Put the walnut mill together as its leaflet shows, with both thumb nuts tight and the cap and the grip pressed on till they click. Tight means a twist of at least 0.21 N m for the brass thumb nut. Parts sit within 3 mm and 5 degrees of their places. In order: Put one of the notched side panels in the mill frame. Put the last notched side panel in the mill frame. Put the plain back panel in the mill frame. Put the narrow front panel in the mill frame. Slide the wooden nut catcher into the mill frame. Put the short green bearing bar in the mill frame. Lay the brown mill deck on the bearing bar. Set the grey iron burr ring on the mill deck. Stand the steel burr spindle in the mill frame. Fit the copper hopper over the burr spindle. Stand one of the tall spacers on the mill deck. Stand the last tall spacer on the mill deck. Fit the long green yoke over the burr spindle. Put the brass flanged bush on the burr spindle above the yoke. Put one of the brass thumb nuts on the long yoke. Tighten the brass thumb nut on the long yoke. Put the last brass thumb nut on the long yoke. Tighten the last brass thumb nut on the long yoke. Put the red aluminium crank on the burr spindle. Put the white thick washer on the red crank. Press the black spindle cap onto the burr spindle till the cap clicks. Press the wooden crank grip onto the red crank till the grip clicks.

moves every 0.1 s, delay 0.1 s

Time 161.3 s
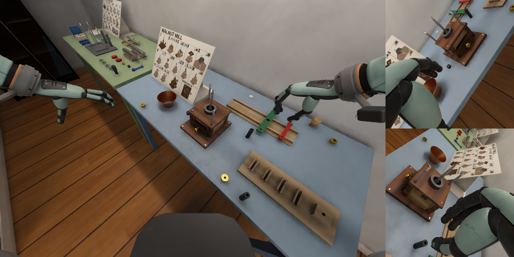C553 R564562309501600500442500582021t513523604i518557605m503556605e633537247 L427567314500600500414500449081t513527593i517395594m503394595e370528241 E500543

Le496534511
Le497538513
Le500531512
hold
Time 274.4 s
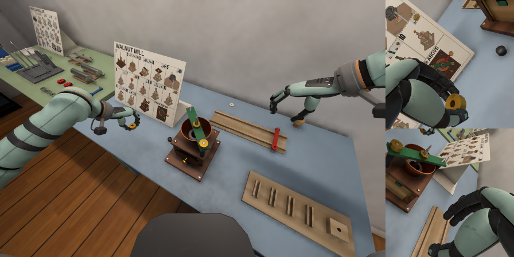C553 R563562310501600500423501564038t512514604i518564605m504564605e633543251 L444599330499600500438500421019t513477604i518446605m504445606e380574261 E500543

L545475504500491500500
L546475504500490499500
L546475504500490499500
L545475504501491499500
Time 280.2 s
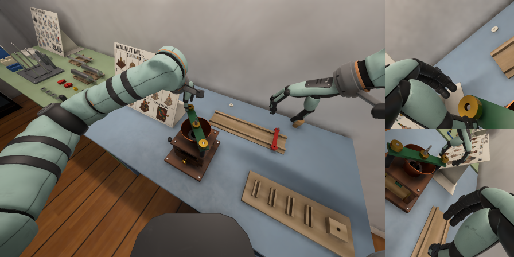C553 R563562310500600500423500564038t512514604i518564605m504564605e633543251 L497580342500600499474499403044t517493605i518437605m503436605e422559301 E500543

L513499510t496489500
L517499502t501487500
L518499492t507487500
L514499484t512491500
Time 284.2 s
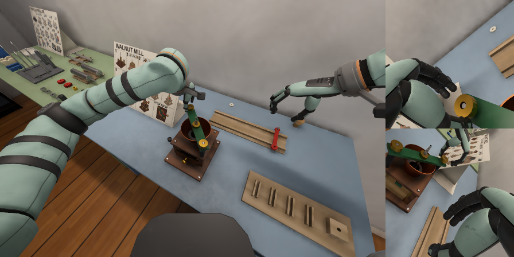C553 R563562309500600500423500564038t512514604i518564605m504564605e633543251 L497581341500600499474499403039t511489605i518437605m503436605e422559301 E500543

L507499514t501497500
L514498509t502496500
L516498500t505496500
L516498491t508497500e513503502
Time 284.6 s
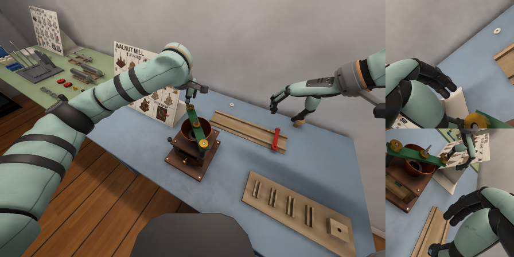C553 R563562309500600500423500564038t512514604i518564605m504564605e633543250 L500581346500600499474499404038t506487604i518437605m503436605e426559302 E500543

L511499484t510500501
L503499479t510506501
L493499480t506510502
L484500487t502512501
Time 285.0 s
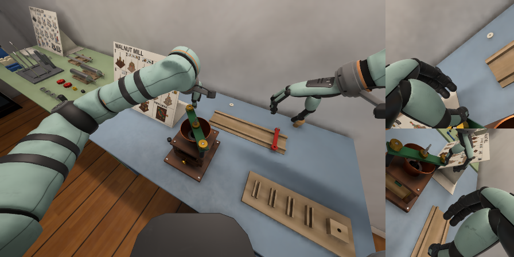C553 R563562309500600500423500564038t512514604i518564605m504564605e632543250 L504581340500600499474499404029t517478604i518437605m503436605e428559302 E500543

L481499497t500508501
L483499507t497505500
L490499513t496502500
L498499516t496499500
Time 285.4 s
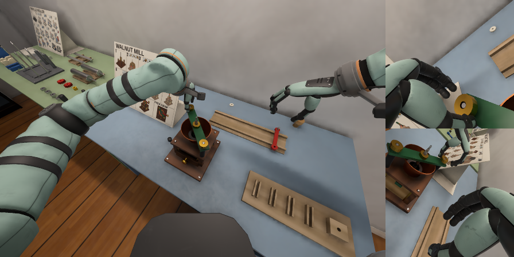C553 R563562309500600500423500564038t512514604i518564605m504564605e633543251 L498581340500600499474500403041t518490605i518437605m503436605e422560301 E500543

L506499514t496495500
L513499510t498490500
L517499502t503488500
L518499492t508487500
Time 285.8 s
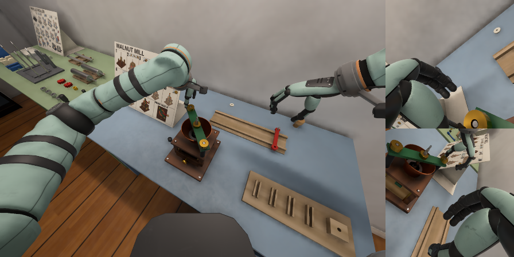C553 R563562310501600500423501564038t512514604i518564605m504564605e633543250 L500581346500600499474499404043t503492604i518437605m503436605e426560302 E500543

L514499484t513490500
L507499478t516498501
L497499479t515507502
L486499485t509513503
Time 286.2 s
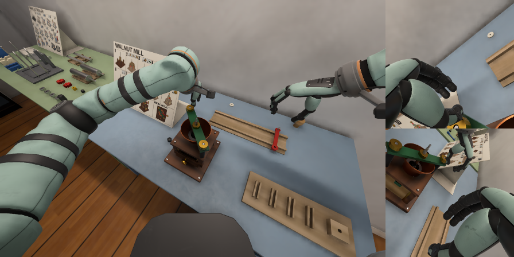C553 R563562309500600500423500564038t512514604i518564605m504564605e633543249 L504581341500600499473499404022t511471601i518437605m503436605e428559301 E500543

L481499496t503515503
L481500506t499514502
L487500513t497510501e497507498
L496500517t495503500
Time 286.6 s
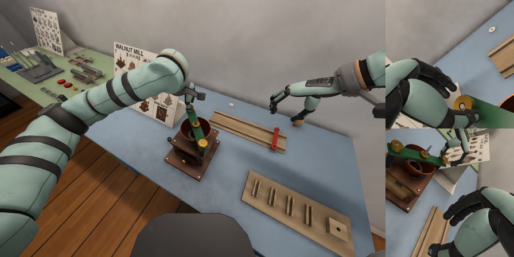C553 R563562310500600500423500564038t512514604i518564605m504564605e633543251 L497581341500600499474499403041t524491604i518437605m503436605e422559301 E500543

L506500516t494497500
L513499511t493488501
L517499504t493481500
L519500497t500477500
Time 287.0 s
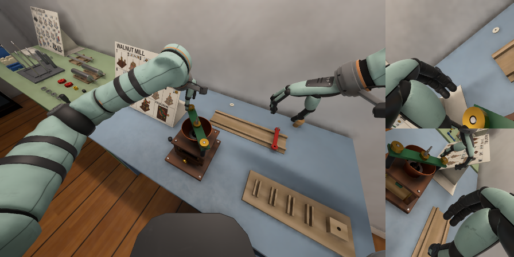C553 R563561310501600500423500564038t512514604i518564605m504564605e634543252 L500581346500600499473499404054t507503604i518437605m503436605e426561302 E500543

L516500489t508474500
L509499483t517473500
L501498483t522473500
L493498488t526475499
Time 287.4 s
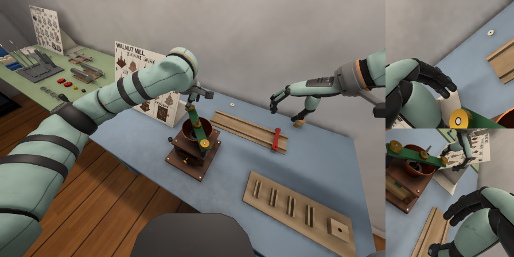C553 R563561310501600500423501564038t512514604i518564605m504564605e634543250 L503581341500600499473499404044t494494601i518437605m503436605e428560302 E500543

L491499492t522476497
L494500493t515479496
L497500495t509484496
Lt503490498
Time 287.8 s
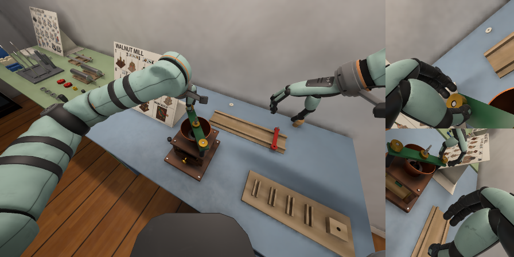C553 R563562310500600500423500564038t512514604i518564605m504564605e633543251 L499581337500600499474500404026t521475603i518437605m503436605e423560301 E500543

Lt501495499
Lt497498500
Lt495501501
Lt491504502i499504500m501506500
Lt490506502
